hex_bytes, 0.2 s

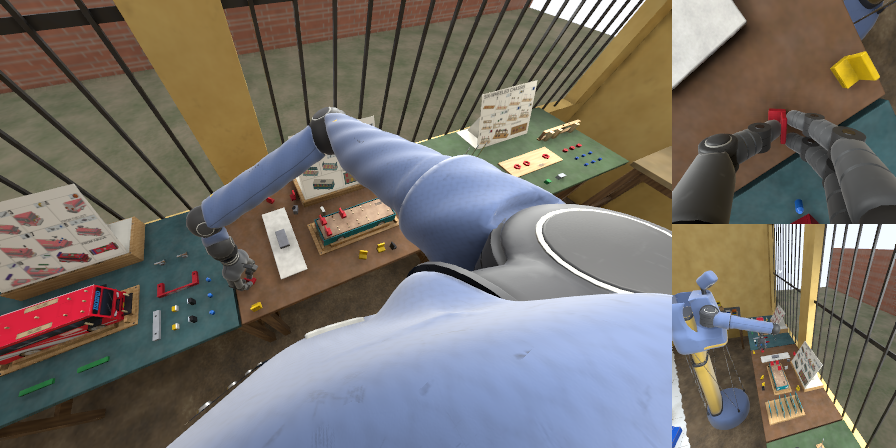R -353 868 305, -1 100 -5, -29 -5 -96, 4, tips 0 -14 178, 15 12 179, -15 12 179. Base. Head -27 57. Camera 912, 0 84 55, 100 0 0

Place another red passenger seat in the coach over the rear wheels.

8018037F8800800800FFF8008667C98007D97DC8007D77DC800800800800800
